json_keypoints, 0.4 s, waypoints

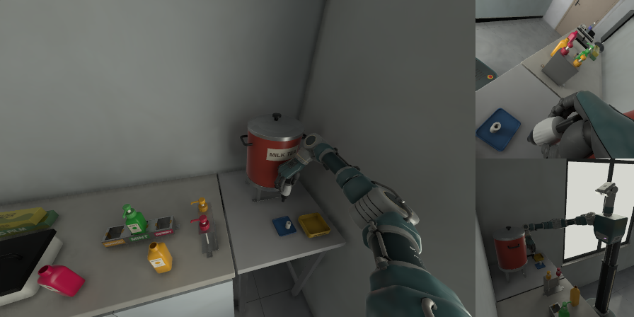R 573 -375 197, 1 0 -100, -3 100 0, 34, tips 15 21 124, 24 70 126, 6 68 126, -10 43 56, -22 42 51. Base. Camera 140 -28 724, 78 -22 -59, -28 -96 0
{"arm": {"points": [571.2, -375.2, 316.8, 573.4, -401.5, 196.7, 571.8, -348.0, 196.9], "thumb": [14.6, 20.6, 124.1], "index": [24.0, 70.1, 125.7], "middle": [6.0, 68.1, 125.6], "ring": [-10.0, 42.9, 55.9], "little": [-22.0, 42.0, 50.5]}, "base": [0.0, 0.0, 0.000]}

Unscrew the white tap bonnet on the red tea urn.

{"arm": {"points": [570.0, -379.3, 316.3, 573.7, -408.4, 196.2, 565.7, -349.5, 196.4], "thumb": [14.6, 16.9, 124.1], "index": [23.9, 73.7, 125.9], "middle": [5.9, 71.5, 126.0], "ring": [-10.0, 41.5, 55.8], "little": [-21.7, 42.1, 50.4]}, "base": [0.3, -0.1, 0.000]}
